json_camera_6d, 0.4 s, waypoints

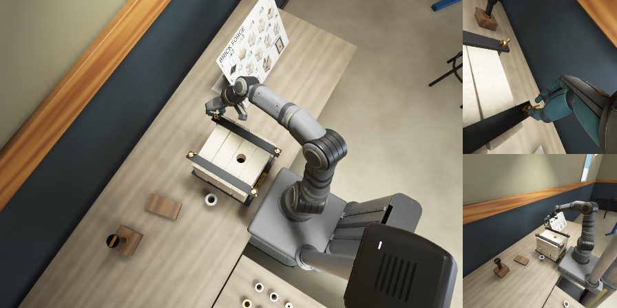R -58 -146 1072, 0 27 96, -100 -2 0, 6, tips 13 26 104, 13 53 105, 6 36 62. Base. Camera 1243, 0 -27 -96
{"arm": {"position": [-0.058, -0.146, 1.072], "rotation": [-0.016, 0.963, -0.269, -1.000, -0.015, 0.004], "gripper": 0.006, "thumb": [0.013, 0.026, 0.104], "index": [0.013, 0.053, 0.105], "middle": [0.006, 0.036, 0.062]}, "base": [0.000, 0.000, 0.000]}

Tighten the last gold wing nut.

{"arm": {"position": [-0.058, -0.143, 1.084], "rotation": [-0.083, 0.960, -0.268, -0.997, -0.081, 0.021], "gripper": 0.008, "thumb": [0.013, 0.024, 0.105], "index": [0.013, 0.053, 0.105], "middle": [0.006, 0.036, 0.062]}, "base": [0.001, 0.000, 0.000]}
